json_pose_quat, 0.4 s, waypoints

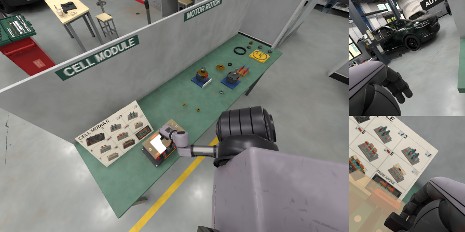R 309 -389 954, 17 -9 -98, 81 -55 19, 13, tips 14 32 124, 22 60 126, 5 60 125, -12 42 56, -28 40 51. L 229 276 1057, 30 -14 -94, -95 -10 -29, 42, tips 15 -18 124, 23 -75 125, 5 -75 125, -13 -76 122, -34 -76 109. Base. Camera 173 -67 1787, 10 -51 -86, -98 -19 0
{"right": {"position": [0.309, -0.389, 0.954], "rotation": [0.077, 0.880, 0.467, 0.053], "gripper": 0.013, "thumb": [0.014, 0.032, 0.124], "index": [0.022, 0.060, 0.126], "middle": [0.005, 0.060, 0.125], "ring": [-0.012, 0.042, 0.056], "little": [-0.028, 0.040, 0.051]}, "left": {"position": [0.229, 0.276, 1.057], "rotation": [0.052, -0.724, 0.669, -0.158], "gripper": 0.042, "thumb": [0.015, -0.018, 0.124], "index": [0.023, -0.075, 0.125], "middle": [0.005, -0.075, 0.125], "ring": [-0.013, -0.076, 0.122], "little": [-0.034, -0.076, 0.109]}, "base": [0.000, 0.000, 0.000]}

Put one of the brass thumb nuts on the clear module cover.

{"right": {"position": [0.308, -0.389, 0.985], "rotation": [0.092, 0.878, 0.466, 0.058], "gripper": 0.022, "thumb": [0.014, 0.028, 0.124], "index": [0.022, 0.067, 0.126], "middle": [0.005, 0.066, 0.125], "ring": [-0.012, 0.041, 0.061], "little": [-0.028, 0.039, 0.055]}, "left": {"middle": [0.005, -0.074, 0.125]}}
